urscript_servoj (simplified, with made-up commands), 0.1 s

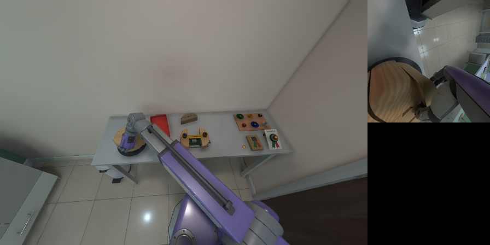R joints -64 91 112 32 -79 -166, 253 643 134, 12 76 -63, -78 -33 -54, 59, tips 18 9 123, 20 87 123, 3 80 123, -13 72 119, -27 71 107. Torso joints 616. Base. Camera 25 197 789, 58 20 -79, 33 -94 0
servoj([-1.1225, 1.5940, 0.112, 0.5520, -1.3769, -2.8889])
rq_move(93)
set_thumb([0.018, 0.009, 0.123])
set_index([0.020, 0.087, 0.123])
set_middle([0.003, 0.080, 0.123])
set_ring([-0.013, 0.072, 0.119])
set_little([-0.027, 0.071, 0.107])
set_torso([0.616])
set_base([0.000, 0.000, 0.0000])

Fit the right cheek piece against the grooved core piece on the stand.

servoj([-1.1237, 1.5958, 0.111, 0.5461, -1.3726, -2.8872])
rq_move(95)
set_thumb([0.017, 0.009, 0.122])
set_index([0.021, 0.086, 0.123])
set_middle([0.004, 0.081, 0.123])
set_ring([-0.013, 0.074, 0.119])
set_little([-0.027, 0.074, 0.107])
